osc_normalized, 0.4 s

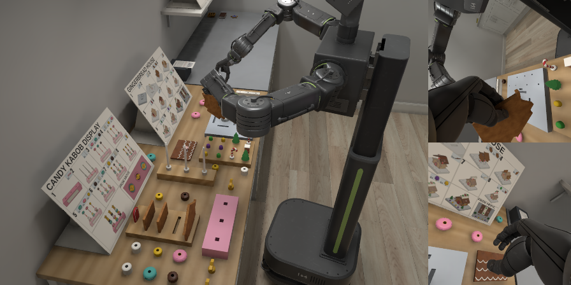R 559 -119 163, 0 0 -100, 97 -25 0, 25, tips 13 21 105, 20 58 106, 6 58 105, -8 34 55, -18 33 50. L 447 160 216, 43 -24 -87, 46 89 -1, 3, tips 13 -34 104, 18 -50 107, 3 -48 106, -8 -34 56, -18 -33 50. Base. Camera -25 1277 969, 33 -72 -62, -91 -41 -1

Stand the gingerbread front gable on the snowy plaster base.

[-0.123, 0.412, 0.192, 0.034, 0.019, 0.561, 0.39, 0.000, 0.000, 0.000, 0.000, 0.000, 0.000, 0.000, 0.000, 0.000, 0.000, 0.000, 0.000, 0.000, 0.000, 0.000, -0.003, -0.005, 0.001, -0.001, 0.002, -0.008, 1.00, 0.000, 0.000, 0.000, 0.000, 0.000, 0.000, 0.000, 0.000, 0.000, 0.000, 0.000, 0.000, 0.000, 0.000, 0.000, 0.000, 0.000, 0.000]
